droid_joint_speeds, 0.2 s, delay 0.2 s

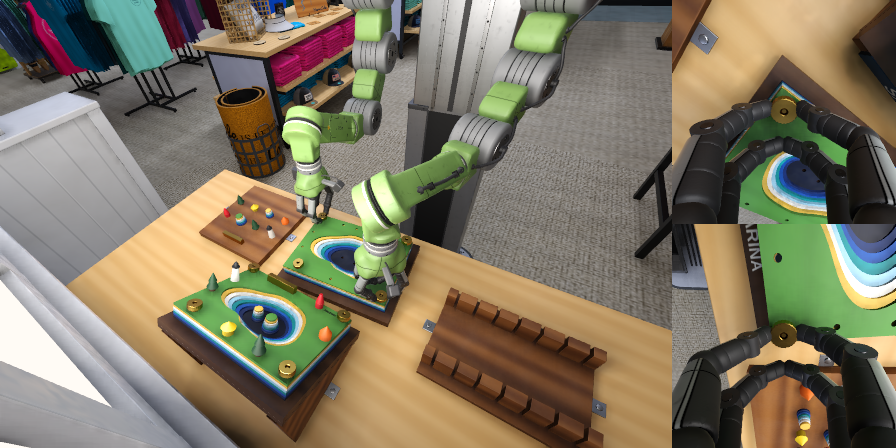R joints -5 -11 34 96 104 164 107, 433 -178 66, 0 -3 -100, 100 5 0, 17, tips 18 -17 146, 18 17 147, -18 5 143, -18 -5 142. L joints -13 14 38 53 132 135 -85, 560 76 66, -3 -3 -100, 67 -75 0, 18, tips 19 16 146, 18 -17 147, -18 -5 142, -18 5 142. Torso joints 767. Base. Camera 873 235 622, -55 -44 -71, -54 83 -10

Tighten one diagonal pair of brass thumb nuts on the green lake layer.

[-0.01, -0.02, 0.05, -0.03, 0.01, -0.01, 0.16, 0.98, 0.000, 0.000, 0.000, 0.000, 0.000, 0.000, 0.000, 0.000, 0.000, 0.000, 0.000, 0.000, -0.01, -0.05, 0.06, 0.00, -0.02, 0.00, -0.24, 0.99, -0.002, 0.003, 0.005, 0.005, -0.008, 0.007, 0.000, 0.000, 0.000, 0.000, 0.007, 0.002, 0.000, 0.000, 0.000, 0.00]
